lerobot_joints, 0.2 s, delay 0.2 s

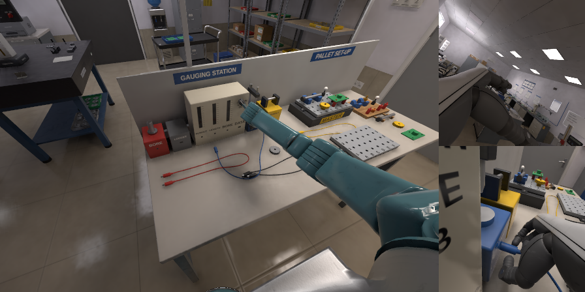R joints 56 28 -41 54 2 -77 121, 657 -446 35, 48 -4 -88, -8 -100 0, 11, tips 17 29 106, 17 66 107, 6 44 66. L joints 103 127 6 144 88 -94 120, 142 417 633, 99 12 -4, 10 -92 -37, 96, tips 15 12 123, 21 -106 124, 4 -106 125. Torso joints 335. Base. Head -22 45. Camera 134 -31 543, 66 -27 -71, -38 -93 0
{"right_j1.pos": 56.0, "right_j2.pos": 28.1, "right_j3.pos": -40.8, "right_j4.pos": 54.2, "right_j5.pos": 2.4, "right_j6.pos": -77.2, "right_j7.pos": 121.5, "right_grip.pos": 11, "right_thumb_x.pos": 16.5, "right_thumb_y.pos": 29.2, "right_thumb_z.pos": 106.3, "right_index_x.pos": 17.5, "right_index_y.pos": 65.8, "right_index_z.pos": 107.0, "right_middle_x.pos": 6.3, "right_middle_y.pos": 44.3, "right_middle_z.pos": 65.6, "left_j1.pos": 102.8, "left_j2.pos": 126.8, "left_j3.pos": 6.0, "left_j4.pos": 143.7, "left_j5.pos": 87.7, "left_j6.pos": -93.5, "left_j7.pos": 119.6, "left_grip.pos": 100, "left_thumb_x.pos": 15.1, "left_thumb_y.pos": 11.9, "left_thumb_z.pos": 123.1, "left_index_x.pos": 21.2, "left_index_y.pos": -105.6, "left_index_z.pos": 124.3, "left_middle_x.pos": 4.1, "left_middle_y.pos": -106.1, "left_middle_z.pos": 125.3, "t1.pos": 334.9, "forward.pos": 0.0, "left.pos": 0.0, "turn_left.pos": 0.0, "pan.pos": -22.2, "tilt.pos": 44.9}

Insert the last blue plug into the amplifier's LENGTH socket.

{"right_j1.pos": 54.8, "right_j2.pos": 30.0, "right_j3.pos": -40.1, "right_j4.pos": 59.1, "right_j5.pos": 3.0, "right_j6.pos": -80.1, "right_j7.pos": 121.1, "right_grip.pos": 13, "right_thumb_x.pos": 17.0, "right_thumb_y.pos": 28.0, "right_thumb_z.pos": 106.8, "right_index_x.pos": 17.7, "right_index_y.pos": 65.7, "right_index_z.pos": 108.0, "right_middle_x.pos": 6.3, "right_middle_y.pos": 43.8, "right_middle_z.pos": 73.8, "left_j1.pos": 102.8, "left_j2.pos": 126.8, "left_j3.pos": 6.1, "left_j4.pos": 143.7, "left_j5.pos": 87.8, "left_j6.pos": -93.5, "left_j7.pos": 119.6, "left_grip.pos": 100, "left_thumb_x.pos": 15.1, "left_thumb_y.pos": 11.9, "left_thumb_z.pos": 123.1, "left_index_x.pos": 21.2, "left_index_y.pos": -105.6, "left_index_z.pos": 124.3, "left_middle_x.pos": 4.1, "left_middle_y.pos": -106.1, "left_middle_z.pos": 125.3, "t1.pos": 335.0, "forward.pos": 0.1, "left.pos": 0.0, "turn_left.pos": 0.0, "pan.pos": -22.2, "tilt.pos": 44.9}
